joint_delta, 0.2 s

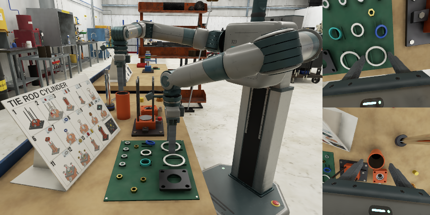R joints 105 52 -105 99 -82 85 -105, 618 -340 172, 0 0 -100, -50 -87 0, 94. L joints 91 22 -110 99 -92 71 -133, 587 69 18, 0 0 -100, -50 -87 0, 83. Torso joints 642. Base. Camera 1016 678 430, -50 -80 -33, -85 53 1

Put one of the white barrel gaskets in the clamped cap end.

L500502500504496497503460 B500500500
